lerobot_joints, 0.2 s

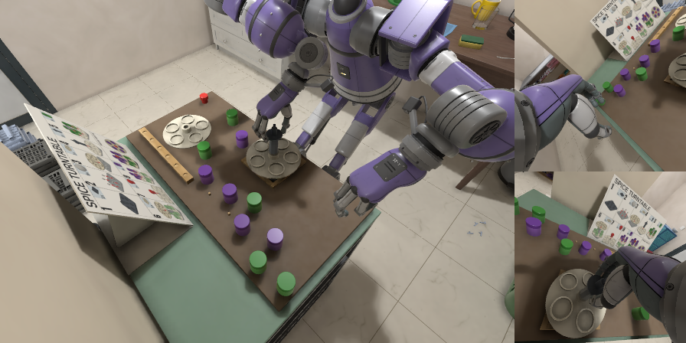R joints 146 7 -103 113 76 -92 124, 455 60 142, -1 1 -100, 95 -32 -1, 41, tips 16 18 124, 24 74 125, 7 73 125, -11 42 56. L joints 90 73 -30 102 85 -81 0, 526 360 204, 0 0 -100, -92 38 0, 49, tips 15 -14 124, 24 -79 125, 6 -79 125, -10 -40 66. Torso joints 309. Base. Camera 845 431 652, -40 -47 -79, -73 68 -3
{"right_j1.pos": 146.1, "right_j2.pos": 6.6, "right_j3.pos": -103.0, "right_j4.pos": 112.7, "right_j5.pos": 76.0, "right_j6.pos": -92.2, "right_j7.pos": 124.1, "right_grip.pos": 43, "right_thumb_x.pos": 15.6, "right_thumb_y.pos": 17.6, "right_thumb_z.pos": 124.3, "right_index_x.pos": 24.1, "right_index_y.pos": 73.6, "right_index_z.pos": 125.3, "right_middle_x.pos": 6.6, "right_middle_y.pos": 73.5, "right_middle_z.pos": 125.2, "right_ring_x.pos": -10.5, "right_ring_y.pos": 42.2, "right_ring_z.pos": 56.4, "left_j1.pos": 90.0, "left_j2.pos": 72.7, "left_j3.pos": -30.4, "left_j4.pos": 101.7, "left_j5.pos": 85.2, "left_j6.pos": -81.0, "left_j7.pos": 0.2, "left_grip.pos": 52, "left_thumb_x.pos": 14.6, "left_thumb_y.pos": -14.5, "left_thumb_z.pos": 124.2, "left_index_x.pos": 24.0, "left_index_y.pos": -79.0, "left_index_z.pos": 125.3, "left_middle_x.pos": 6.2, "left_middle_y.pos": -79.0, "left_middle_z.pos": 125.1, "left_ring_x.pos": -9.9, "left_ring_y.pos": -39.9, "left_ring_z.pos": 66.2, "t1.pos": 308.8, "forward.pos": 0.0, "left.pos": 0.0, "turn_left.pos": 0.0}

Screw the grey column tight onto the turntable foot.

{"right_j1.pos": 145.4, "right_j2.pos": 2.5, "right_j3.pos": -102.6, "right_j4.pos": 108.1, "right_j5.pos": 80.4, "right_j6.pos": -98.4, "right_j7.pos": 133.4, "right_grip.pos": 27, "right_thumb_x.pos": 18.4, "right_thumb_y.pos": 37.6, "right_thumb_z.pos": 120.3, "right_index_x.pos": 22.8, "right_index_y.pos": 63.1, "right_index_z.pos": 123.3, "right_middle_x.pos": 6.3, "right_middle_y.pos": 63.2, "right_middle_z.pos": 122.4, "right_ring_x.pos": -10.5, "right_ring_y.pos": 42.2, "right_ring_z.pos": 56.3, "left_j1.pos": 90.0, "left_j2.pos": 72.7, "left_j3.pos": -30.3, "left_j4.pos": 101.8, "left_j5.pos": 85.3, "left_j6.pos": -81.0, "left_j7.pos": 0.3, "left_grip.pos": 51, "left_thumb_x.pos": 14.7, "left_thumb_y.pos": -14.4, "left_thumb_z.pos": 124.2, "left_index_x.pos": 24.0, "left_index_y.pos": -79.1, "left_index_z.pos": 125.3, "left_middle_x.pos": 6.1, "left_middle_y.pos": -79.1, "left_middle_z.pos": 125.0, "left_ring_x.pos": -9.7, "left_ring_y.pos": -40.2, "left_ring_z.pos": 65.7, "t1.pos": 308.8, "forward.pos": -0.1, "left.pos": 0.3, "turn_left.pos": 0.0}
